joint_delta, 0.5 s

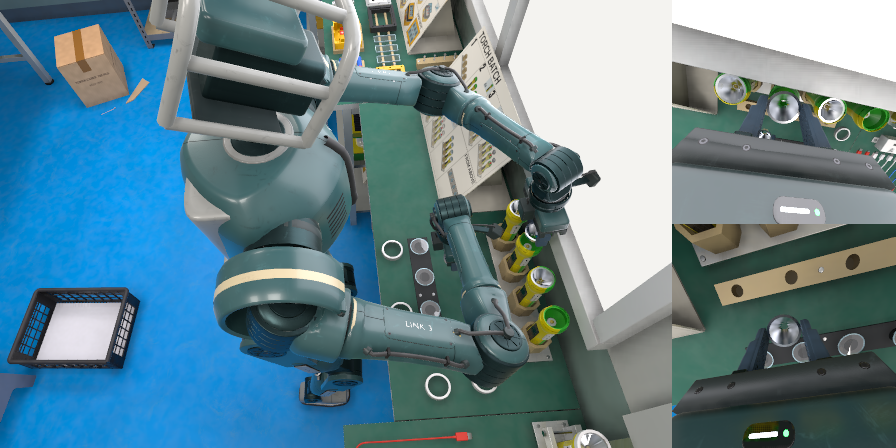R joints 72 12 -104 99 -121 76 -87, 390 16 71, 17 1 -98, 1 -100 -1, 45. L joints 73 8 -73 75 61 -95 62, 537 -5 209, 18 0 -98, 0 -100 0, 45. Torso joints 459. Base. Camera 147 -432 1007, -3 52 -86, 100 -5 -7

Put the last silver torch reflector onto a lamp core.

R581752511699548505425496 L500500500500500500500497 B500500500
